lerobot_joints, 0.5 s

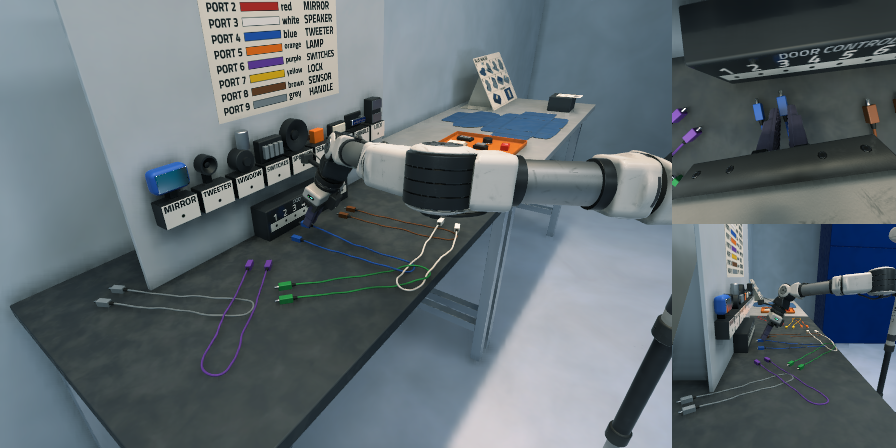R joints -20 95 101 80 -76 -61 -50, 905 -218 44, 44 -12 -89, -26 -96 0, 12. Torso joints 647. Base. Camera 572 601 497, 27 -84 -47, -96 -29 -4
{"j1.pos": -20.3, "j2.pos": 94.8, "j3.pos": 101.1, "j4.pos": 79.5, "j5.pos": -75.8, "j6.pos": -60.9, "j7.pos": -50.0, "grip.pos": 11, "t1.pos": 646.9, "forward.pos": 0.0, "left.pos": 0.0, "turn_left.pos": 0.0}

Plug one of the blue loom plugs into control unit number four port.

{"j1.pos": -20.4, "j2.pos": 97.5, "j3.pos": 99.8, "j4.pos": 79.7, "j5.pos": -78.7, "j6.pos": -62.4, "j7.pos": -49.1, "grip.pos": 0, "t1.pos": 644.5, "forward.pos": 0.0, "left.pos": 0.0, "turn_left.pos": 0.0}
